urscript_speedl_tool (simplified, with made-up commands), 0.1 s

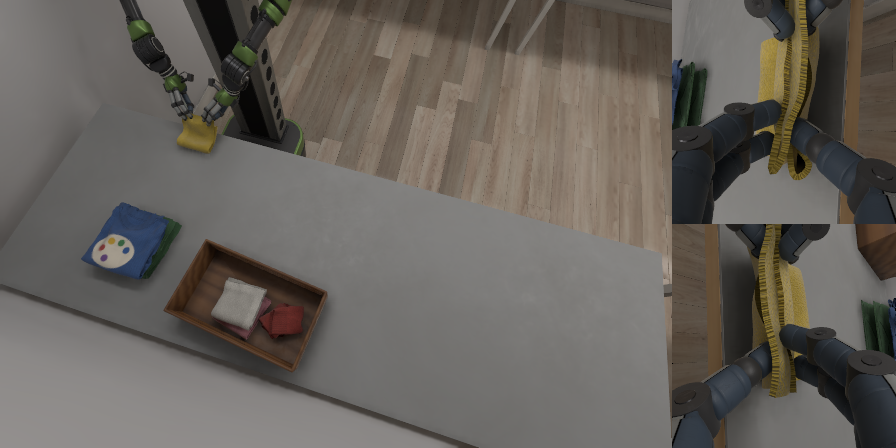R -558 986 796, 32 51 -80, -18 -80 -58, 1, tips 0 -10 147, 12 6 148, -12 11 147. L -475 986 773, -69 52 -50, 17 79 58, 3, tips 0 10 147, 12 -10 148, -12 -11 148. Base. Camera 1835, 1 94 34, 100 -1 0

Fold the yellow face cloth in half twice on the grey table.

right: speedl(in_tool([0.004, 0.051, 0.000, 0.17, 0.00, 0.11]), a=5)
right: rq_move(255)
right: set_thumb([0.000, 0.000, 0.000])
right: set_index([0.000, 0.000, 0.000])
right: set_middle([0.000, 0.000, 0.000])
left: speedl(in_tool([-0.004, -0.053, 0.004, -0.17, -0.03, -0.07]), a=5)
left: rq_move(255)
left: set_thumb([0.000, 0.000, 0.000])
left: set_index([0.000, 0.000, 0.000])
left: set_middle([0.000, 0.000, 0.000])
set_base([0.000, 0.000, 0.00])
